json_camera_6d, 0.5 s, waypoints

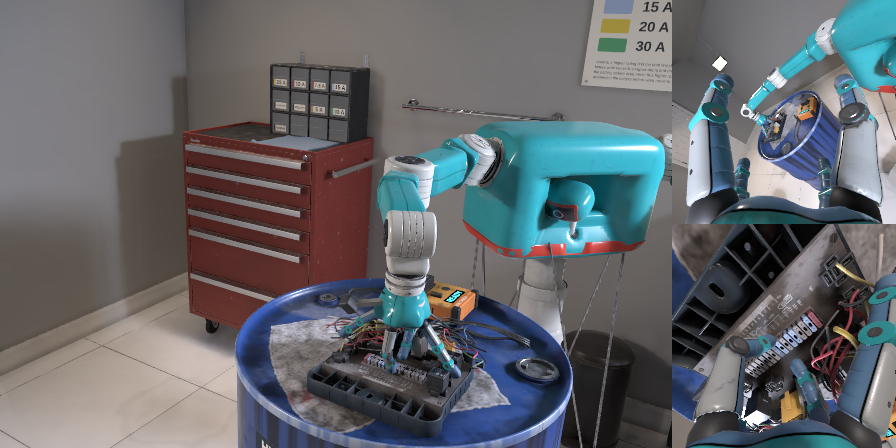R 97 213 955, -5 93 36, 50 -29 82, 28, tips 0 -21 124, 98 0 106, 0 20 123, -95 0 110. L 708 -118 1111, -99 2 16, 15 -33 93, 126, tips 0 73 123, 73 0 123, 0 -73 123, -73 0 123. Camera 1397, 4 -95 -30
{"right": {"position": [0.097, 0.213, 0.955], "rotation": [-0.867, -0.221, 0.447, 0.497, -0.293, 0.817], "gripper": 0.028, "thumb": [0.000, -0.021, 0.124], "index": [0.098, 0.000, 0.106], "middle": [0.000, 0.020, 0.123], "ring": [-0.095, 0.000, 0.110]}, "left": {"position": [0.708, -0.118, 1.111], "rotation": [-0.071, -0.942, -0.328, 0.146, -0.335, 0.931], "gripper": 0.126, "thumb": [0.000, 0.073, 0.123], "index": [0.073, 0.000, 0.123], "middle": [0.000, -0.073, 0.123], "ring": [-0.073, 0.000, 0.123]}}

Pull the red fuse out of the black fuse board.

{"right": {"position": [0.109, 0.205, 0.975], "rotation": [-0.869, -0.217, 0.444, 0.494, -0.387, 0.778], "gripper": 0.023, "thumb": [0.000, -0.017, 0.123], "index": [0.096, 0.000, 0.108], "middle": [0.000, 0.020, 0.123], "ring": [-0.097, 0.000, 0.108]}, "left": {"position": [0.707, -0.119, 1.111], "rotation": [-0.072, -0.942, -0.327, 0.145, -0.334, 0.931], "gripper": 0.126, "thumb": [0.000, 0.073, 0.123], "index": [0.073, 0.000, 0.123], "middle": [0.000, -0.073, 0.123], "ring": [-0.073, 0.000, 0.123]}}
